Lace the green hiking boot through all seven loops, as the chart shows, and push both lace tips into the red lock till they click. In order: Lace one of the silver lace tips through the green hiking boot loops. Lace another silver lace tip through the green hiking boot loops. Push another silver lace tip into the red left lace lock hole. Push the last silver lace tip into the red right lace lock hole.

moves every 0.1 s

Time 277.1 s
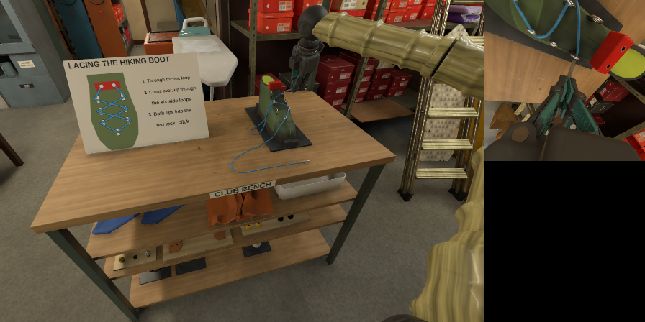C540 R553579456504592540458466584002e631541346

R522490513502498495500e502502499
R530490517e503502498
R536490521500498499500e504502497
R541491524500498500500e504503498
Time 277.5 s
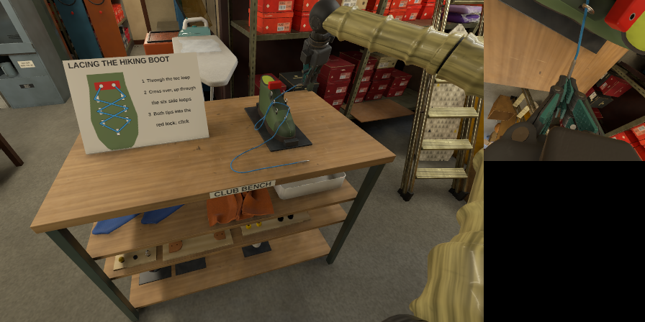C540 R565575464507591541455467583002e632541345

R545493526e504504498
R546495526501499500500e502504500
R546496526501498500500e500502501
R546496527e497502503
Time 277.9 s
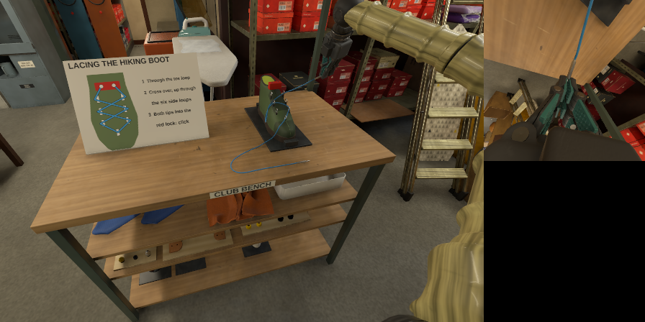C540 R585573475505591541453466582002e633543345

R546495527500499500500e493502506
R546495526500499500500e491502508
R545495526501499500500e488500511
R542497525500499500500e483500513
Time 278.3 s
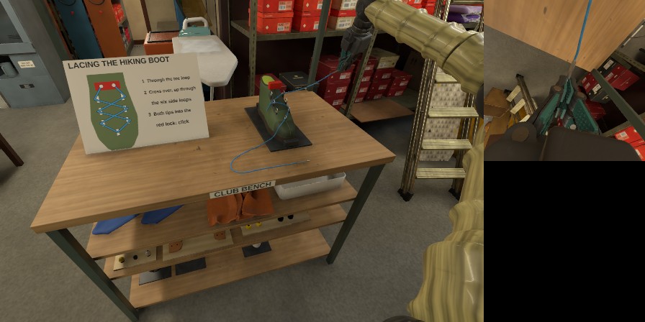C540 R606571487504591540452466581002e628543349

R537500522e481501516
R523510515498500498500
R508520506496500496500
R490532497493501495500
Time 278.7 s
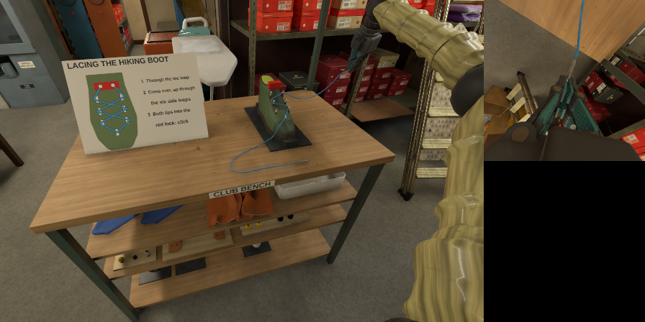C540 R617575494505593537450470582002e620544355

R478539490490501494500
R473543487489501494500e492512509
R472544486489501495500e491514511
R474544487490501495500e490513510
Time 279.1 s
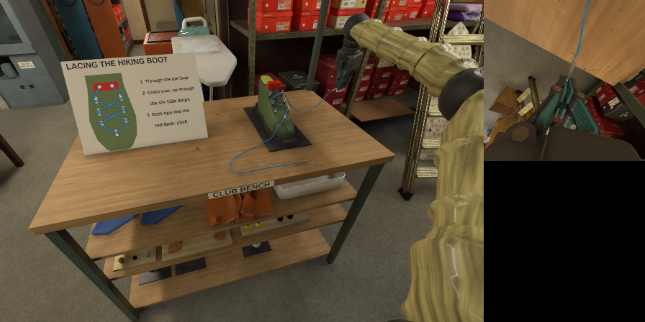C540 R606594489513597522450487586002e617548357

R478542489491501496500e489513510
R486536493493501497500
R494529497495501498500
R501519500
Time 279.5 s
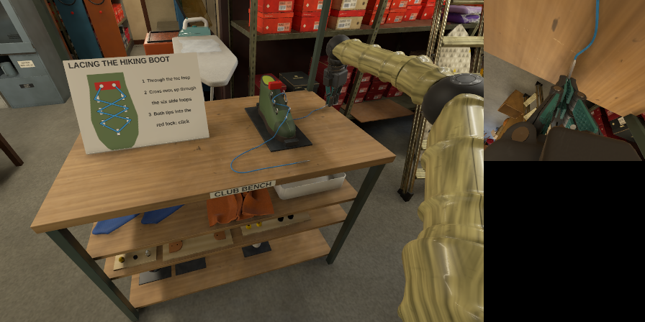C540 R601610487519598512451499587002e614553362

R504510501499500500500
R502503500
R499499500500500500512
hold
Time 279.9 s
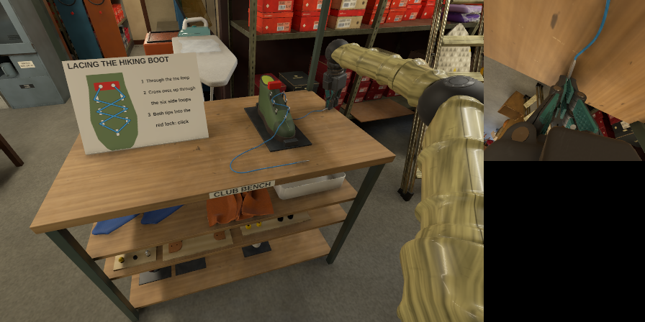C540 R602613487518598510451500587008e613554362

hold
hold
hold
hold
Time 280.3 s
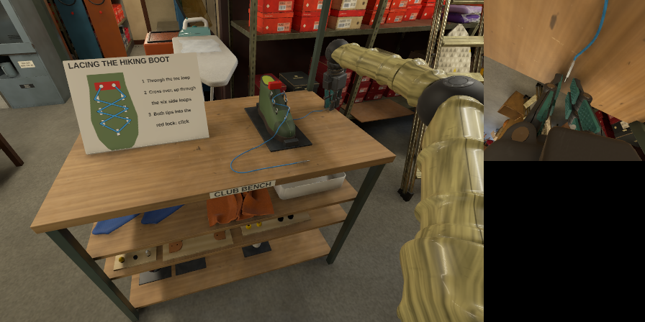C540 R602612487518598511451500587018e613554363

R499493498
R498486495
R495480486500501501500
R490478475499502503500e522493485
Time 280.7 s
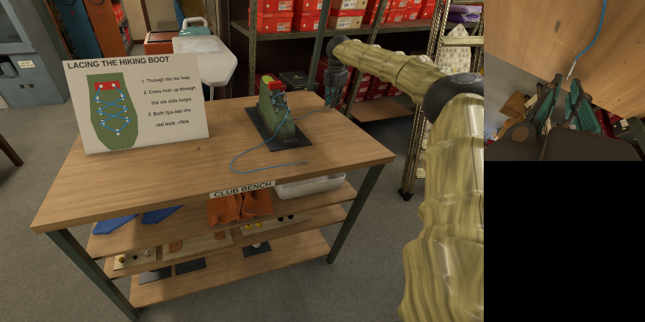C540 R601608484518598510452500587018e615551360

R486482464498502504500e530495479
R484488456497503504500e533497476
R482491451496503505500e534500474
R481491450496503506500e532503475
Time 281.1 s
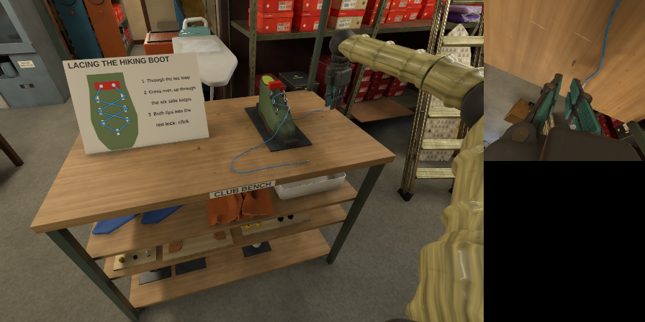C540 R594602467512599507455499589018e630550350

R481492450497503506500e530506476
R481493450497503506500
R480492449496504506500
R480491450496504506500
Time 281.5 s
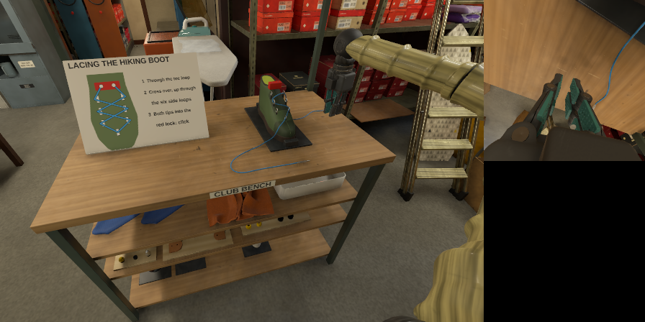C540 R586599445504600504460498592018e642552339

R480492450496503506500
R481493450496503506500
R482492450497503506500
R481492450497503506500
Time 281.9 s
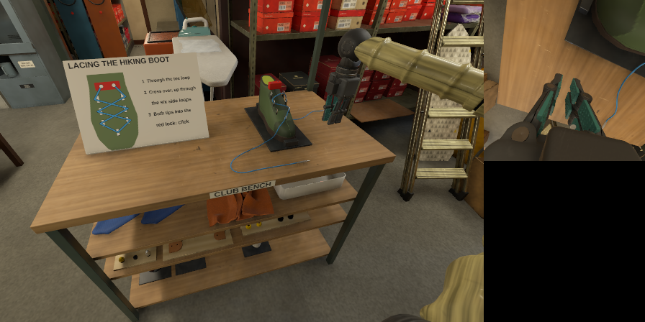C540 R578596424496600500464499593018e652556329

R480493450496503506500
R478495452496503506500
R472499458497503506500
R466503465497504506500e504508496
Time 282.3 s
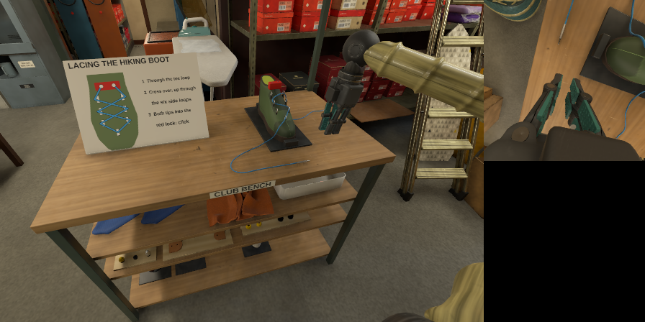C540 R568594404488599497469499595018e658561321

R459508471497503506500
R456512475497503506500
R455513477498503506500
R457515479498503506500
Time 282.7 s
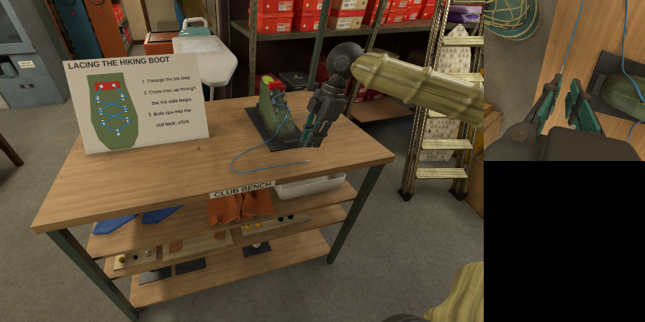C540 R551599393480598495474499596018e656561323

R466519484498502505500
R477521489499502503500
R488519494500501502500
R495514498
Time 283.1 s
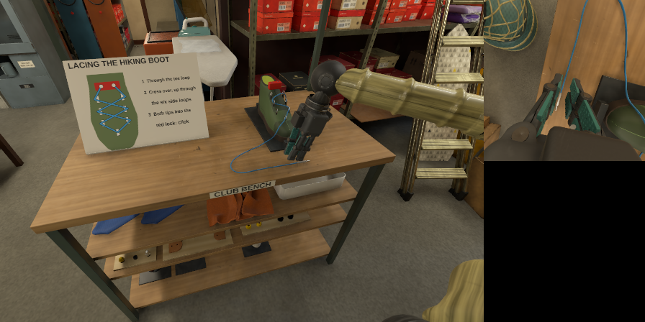C540 R540607388476597494476500597018e655561326

R498508499
hold
hold
hold
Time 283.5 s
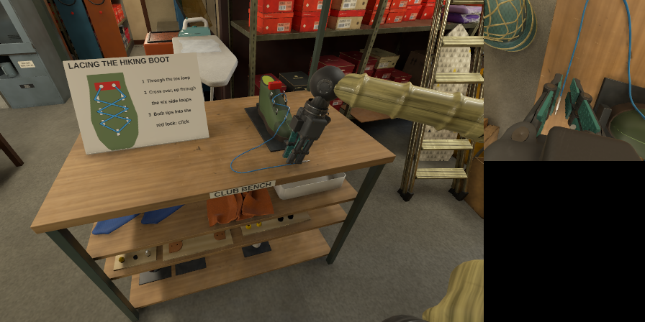C540 R540609387475597494476499597018e655561326

R504503501499500500497
R507507501499500500497
R505508501500500500497
R501506500
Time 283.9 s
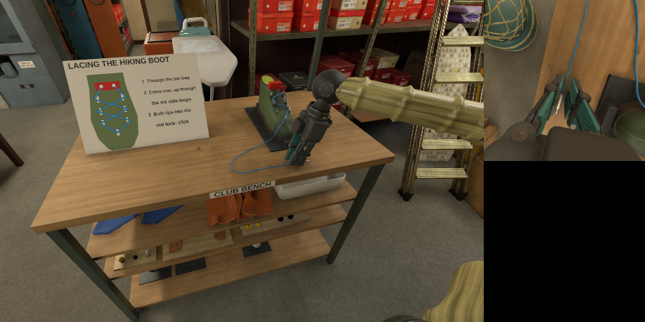C540 R542612388475597493476500597015e656562325

R499503500
hold
hold
R500502499500500500493
R500502499500500500493
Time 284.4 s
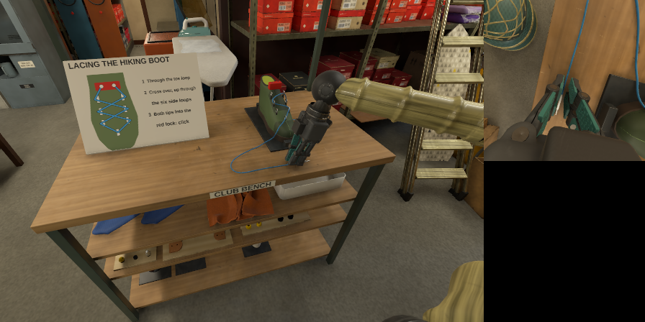C540 R542612388475597494476500597012e656563325

R500501500500500500493
hold
hold
hold
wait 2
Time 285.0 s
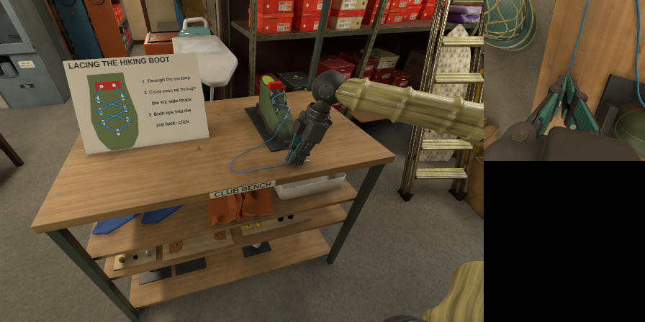C540 R542613388475597494476500597005e656563325

R498494500
R496487502501500500500
R489478508504500499500
R480473514507499498500e486485516
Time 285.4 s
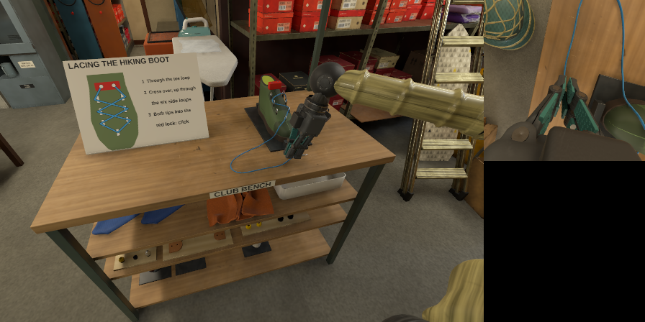C540 R539606390476597498476496597005e654560326

R470472521511498497500e478479523
R464474526513498497500e473475526
R464474529515498497500e472475525
R467475531516498497500
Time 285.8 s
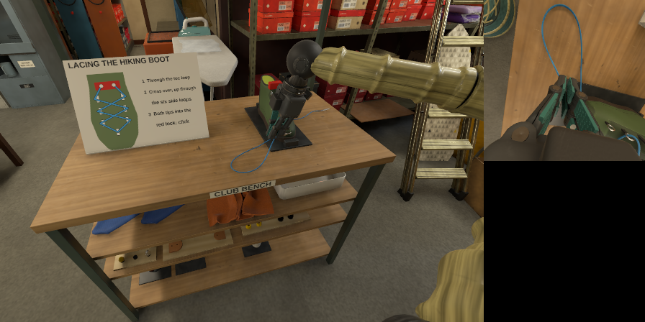C540 R524594402480597516472479594005e644550337

R478478536516498497500
R490483541515499498500
R503486543514500499500
R513488541512501499500e501502500
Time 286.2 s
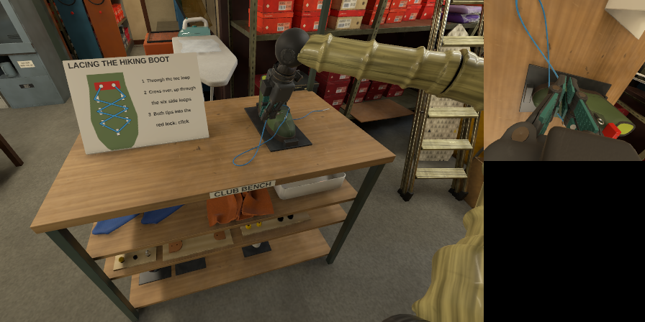C540 R522587419483592534470462587005e636543342

R523492532508504501500
R529495523504507503500
R531496517501509504500
R530497513499511503500
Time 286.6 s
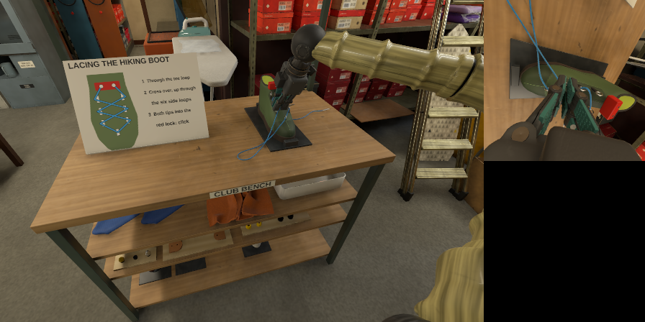C540 R534585429483590540481457588005e641547339

R525499510498513503500
R519500507497515502500
R512500504496517502500e499502502
R507500502496518501500
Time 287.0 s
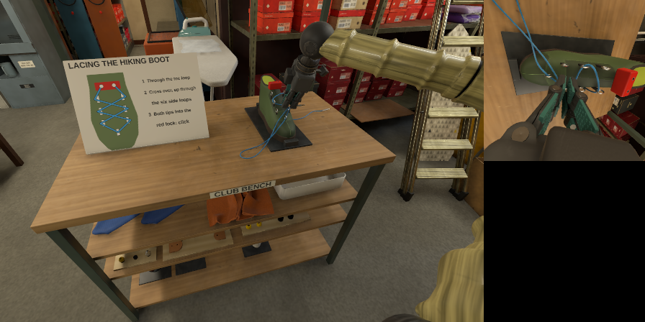C540 R542585432489592539504461592005e643548337

R507501502495518501500
R507500502495518502500
R507501502495519503500
R507501502496519503500
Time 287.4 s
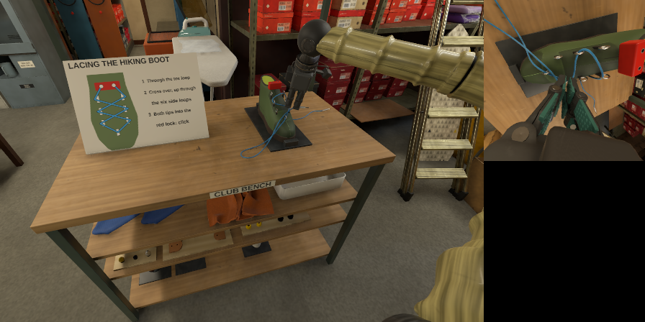C540 R545586433496594534531469590005e640546339

R508501502496518503500
R508500502496518503500
R508500502496518503500
R508501502497519504500e499502502
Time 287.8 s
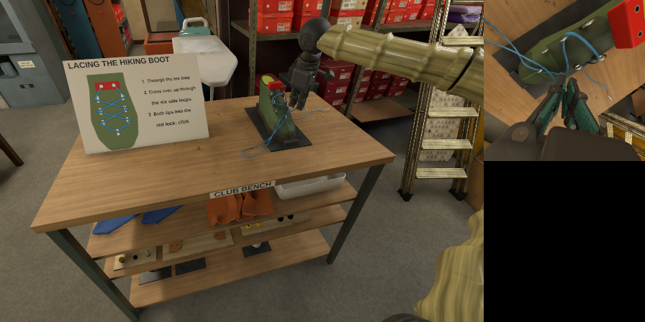C540 R549587434500596529556476579005e639545339

R510501502497518504500
R512502502497518504500
R512502503498518505500
R512503503498518505500
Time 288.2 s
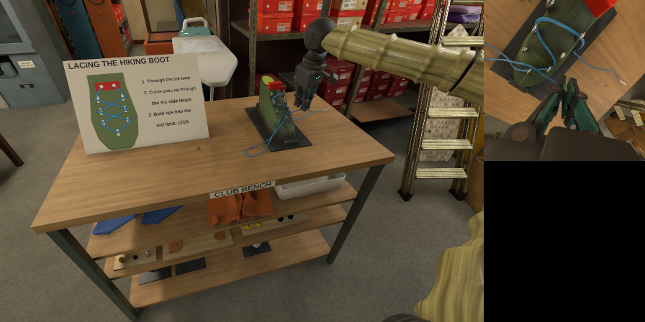C540 R554588436500597525577484561005e640546339

R513503503498518505500
R513503503499519505500
R513502503499518505500e505507497
R514502503499518505500
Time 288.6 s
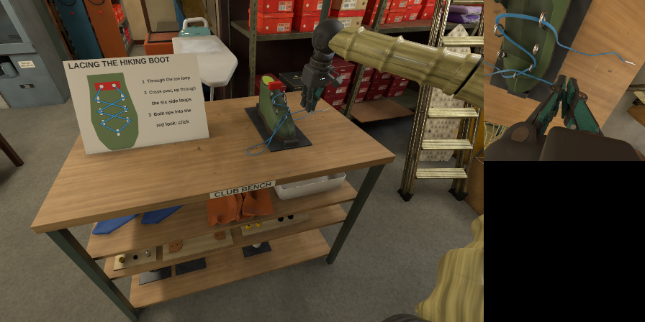C540 R560589437499597523592492538005e642548338

R514503502500518505500
R513503502500518505500
R513503501500519505500
R513503502501519505500
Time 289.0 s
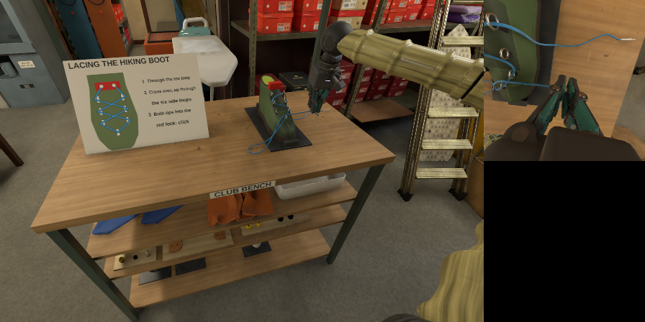C540 R566591438498597523599500511005e645550335

R514503502502518505500
R514502501502518505500
R513503500502518505500
R513503500502518504500e508509493
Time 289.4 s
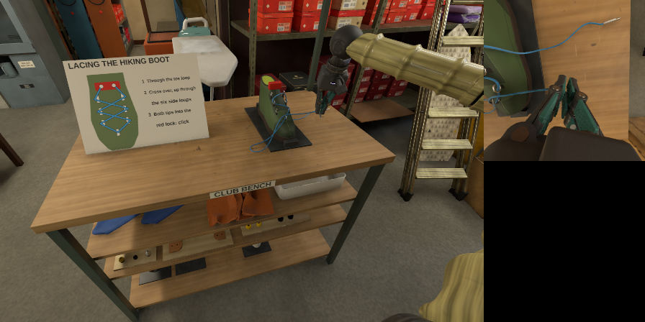C540 R571592439497596526599507487005e649552332

R511502499502518504500e507509494
R508500498503519504500
R503496495504519504500
R499493492504518504500
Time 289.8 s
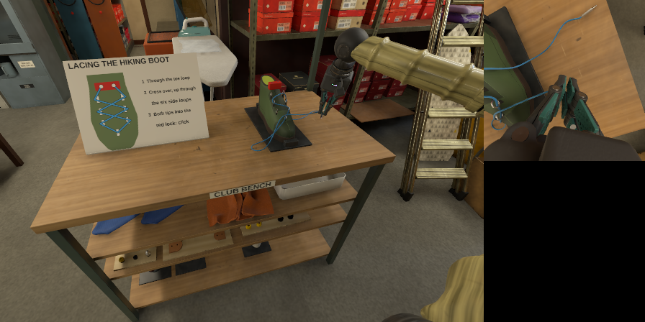C540 R575592437499595532589515457005e652555329

R497492491503518504500
R496492490503518504500
R495492490504518503500
R494492489505519503500
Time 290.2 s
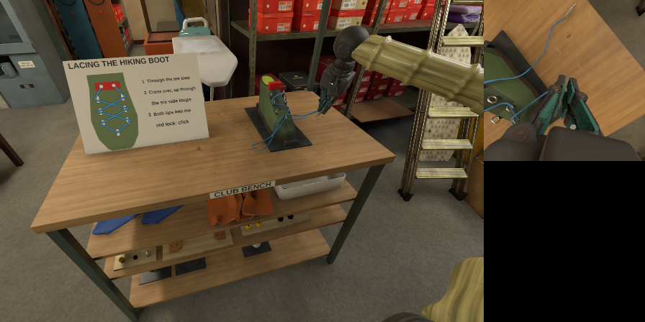C540 R573589433503593537573523436005e653555327

R494492489504518502500
R493493490504518502500
R492493492505518502500
R490494493505518501500e495497506
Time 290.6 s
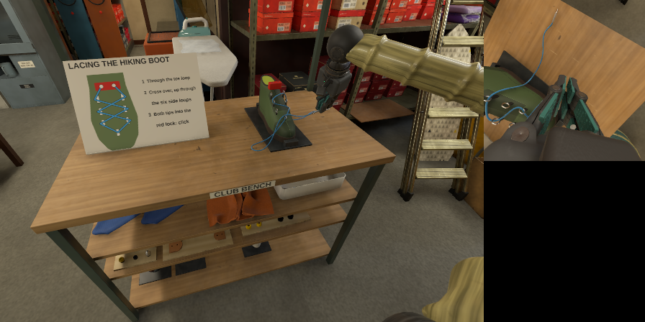C540 R570586429511590542552530420005e653554327

R488496494505518501500
R487498495505519500500
R487497495505519500500
R487496496505517500500
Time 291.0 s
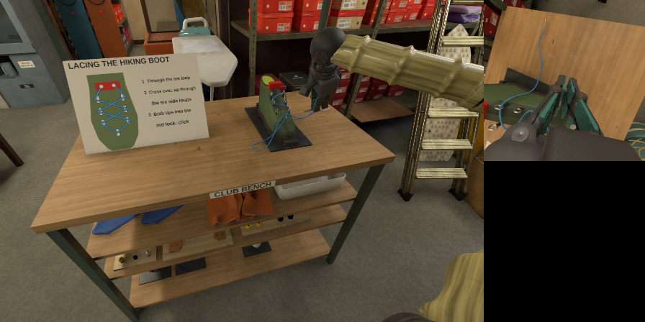C540 R565585427523587543528537411005e649551331

R492498498503510500500
R497499499501503500500
hold
hold
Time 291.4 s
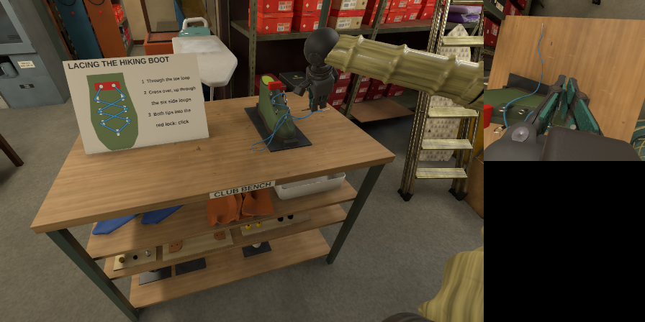C540 R564584427525586544523539411005e647549333

R493499498502508500500
R488498497505516499500
R484497496506518498500
R484497496505517498500
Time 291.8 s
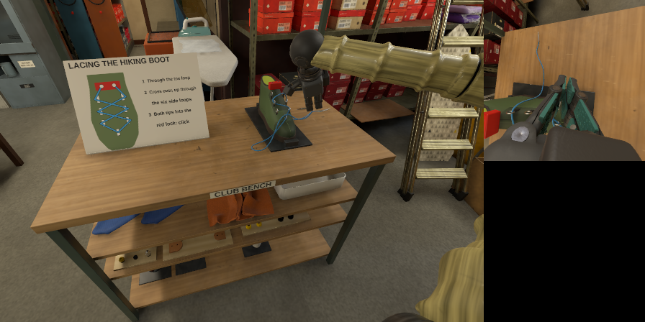C540 R559584426535583543504544411005e642544337

R483499498504514499500e479489517
R480502501502510499500e479492517
R478504503501505500500
R478504504501502500500
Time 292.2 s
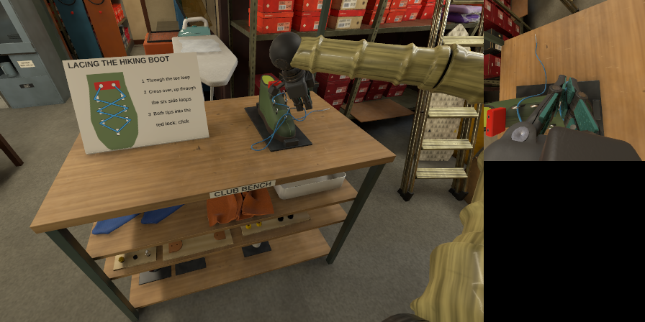C540 R551585427541582540493547412005e633540344

R482503503
R488503502
R495501501
R498500500
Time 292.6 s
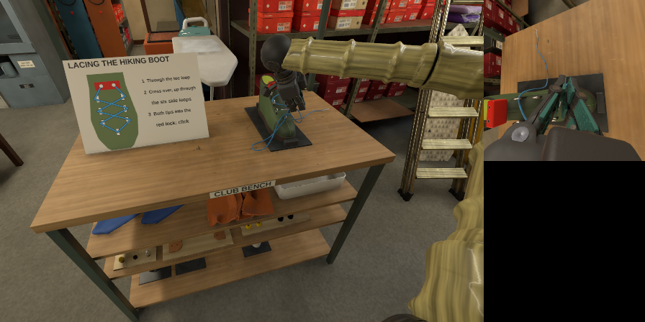C540 R547586427542581541493547412005e628538347

hold
hold
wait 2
R499500500
R497501502
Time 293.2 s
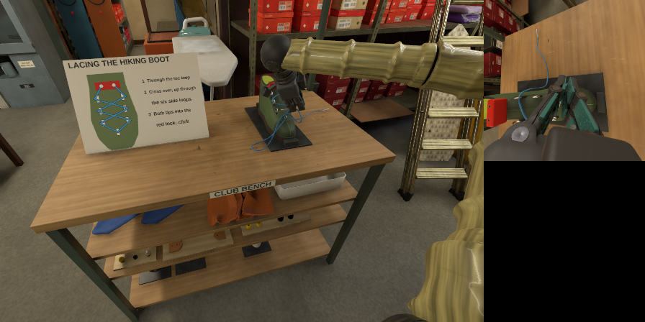C540 R546586428541581541493547412005e628538347

R496502503
R495503502
R495502502500499500500
R495501502500498500500
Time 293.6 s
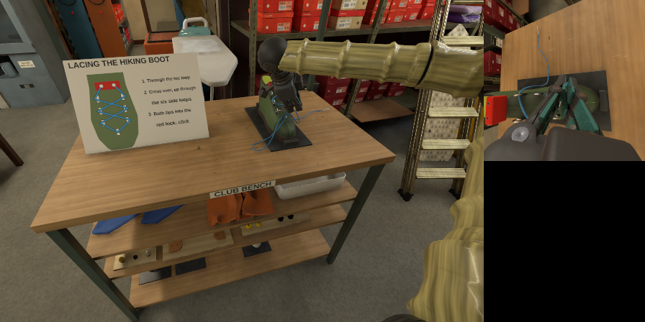C540 R545587429541581541493547412005e626538348

R495501501500497500500
R495501501501496501500
R495500501501496501500
R494500502501496501500
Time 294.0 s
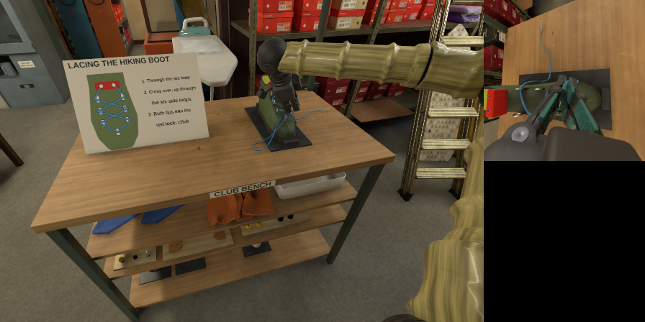C540 R542588430538581544498548412005e626538348

R494500502500495501500
R495501501500495501500
R495500501501493500500
R495500502501491499500e504505499
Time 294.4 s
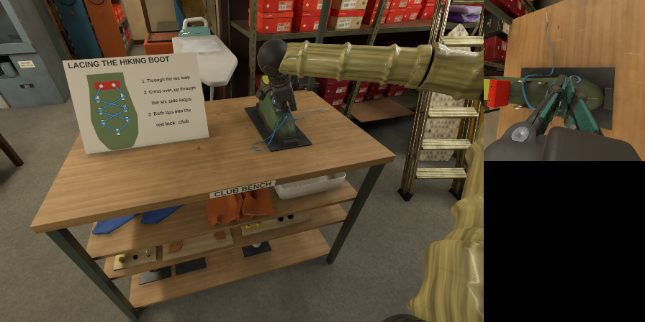C540 R540588431534581548506549413005e627538348

R494500502501490499500
R495501501501490499500
R496500500501492499500
R498499500501496499500
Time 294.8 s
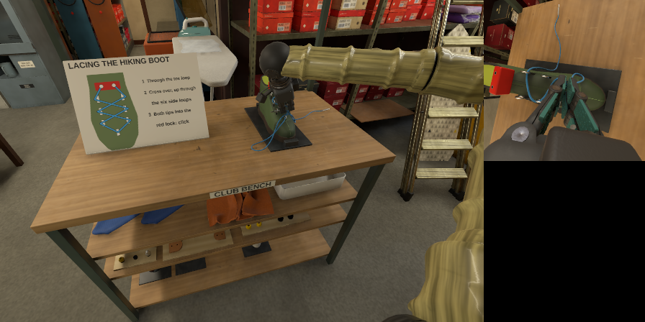C540 R538589431528580553518550415005e629540347

hold
hold
hold
R499499500500500500510
R499499500500500500509
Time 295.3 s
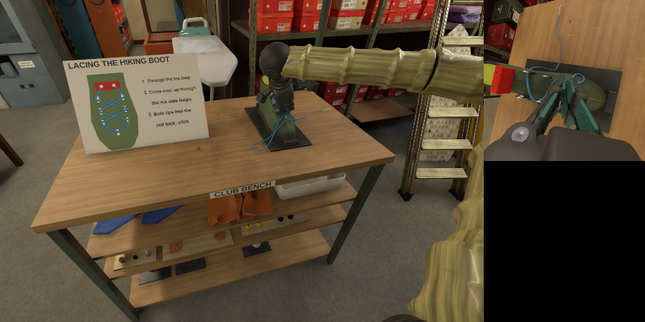C540 R538588431528580553519550415012e629540347

hold
hold
R500498498
R501495496
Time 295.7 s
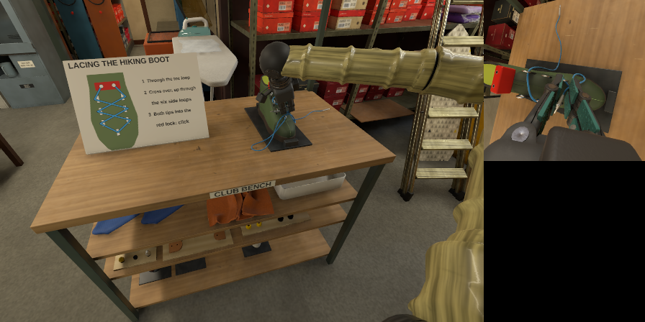C540 R538588431528580553518550415015e629540347

R502491495
R502490495
R501493496
hold
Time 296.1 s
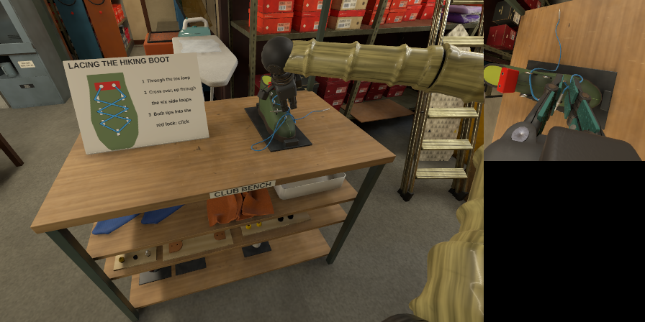C540 R539585429528580553518550415015e630539346

hold
R500499500
hold
R497499499499500501500
R492500499497499505500
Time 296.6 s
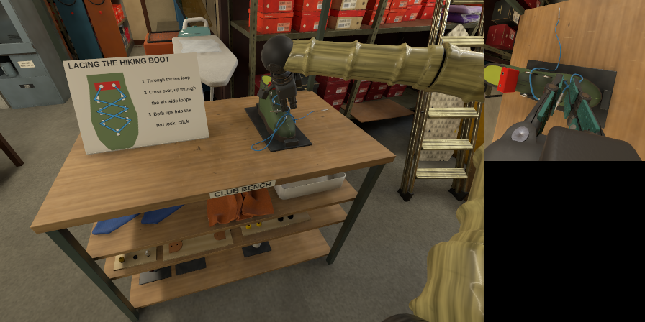C540 R538585429527581552518549415015e630539346

R486500499494498508500
R482501499492496511500
R479501500491496514500e500508503
R478501499491496515500
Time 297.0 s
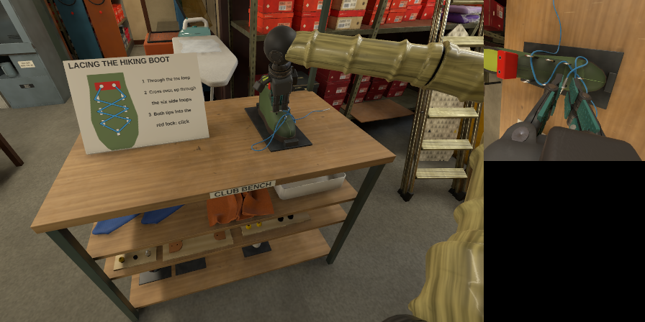C540 R530585429510590543514541410015e630540347

R479501500491496514500
R480503500492496513500
R484506502494497511500
R491512504497498507500
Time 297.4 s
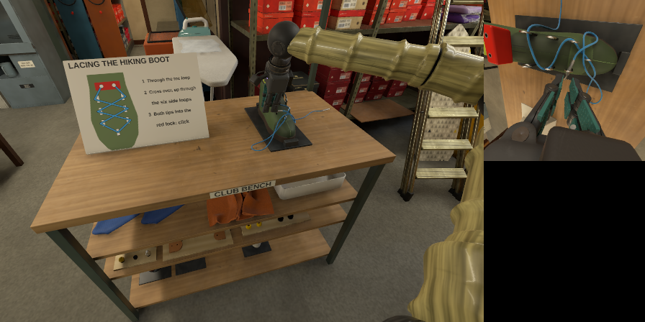C540 R523587430492594533512534407015e629543348

R496515505
R498512504
R498507502
hold
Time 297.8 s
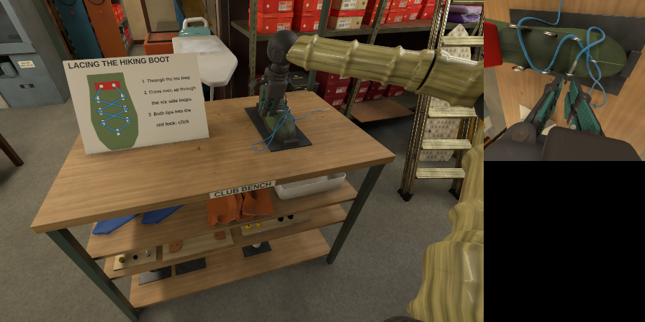C540 R522592431491594533512534407015e629544349

hold
R500500499500500500485
hold
hold
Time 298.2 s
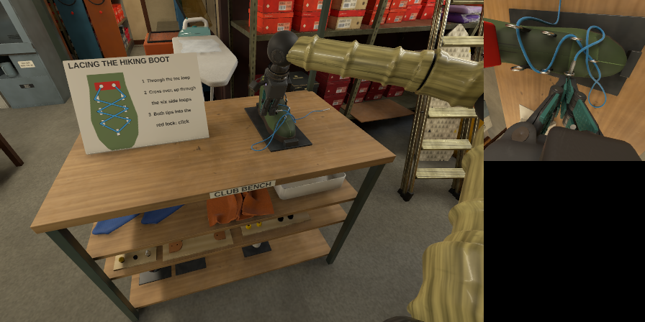C540 R522592431491594533512534407002e629544349

hold
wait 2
R497498499499500503500
R495496499499499506500e506508498
R492494498499498511500
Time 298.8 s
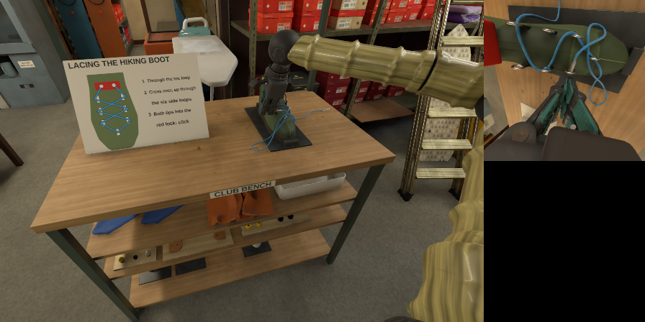C540 R521591431487594532511534407002e630546348

R489493497499498514500
R487491497499499514500
R484491498499499512500
R478494497497500509500
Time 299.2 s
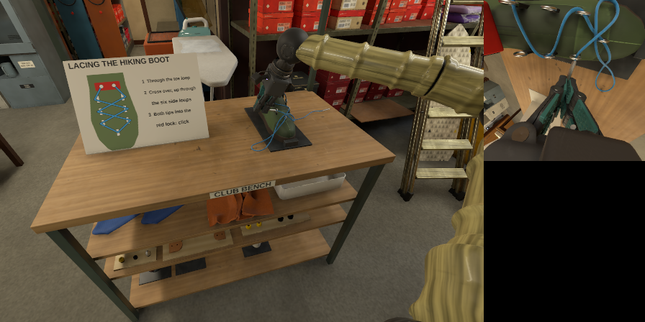C540 R516588430469590530507534406002e633549347

R471497494495500505500
R463504490492497501500e474494519
R458512488490495498500e467496524
R457524489488494497500e461498527
